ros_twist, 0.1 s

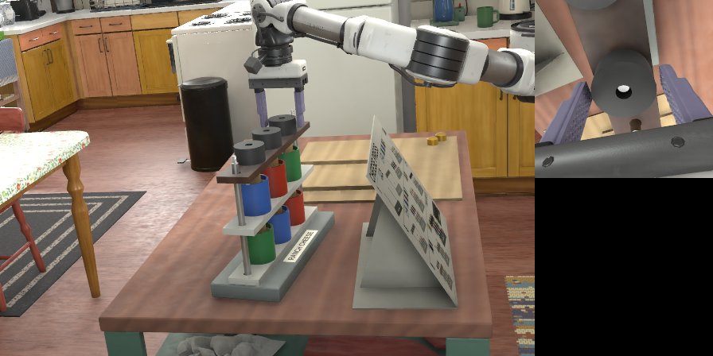R 763 102 1121, 0 0 -100, 99 -14 0, 67. Base. Camera 457 1574 1501, 22 -92 -31, -98 -20 -10

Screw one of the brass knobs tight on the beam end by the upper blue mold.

twist: {linear: {x: -0.023, y: -0.058, z: 0.125}, angular: {x: 0.00, y: 0.00, z: 0.00}}
gripper: {position: 0.067}
cmd_vel: {linear: {x: 0.000, y: 0.000}, angular: {z: 0.00}}
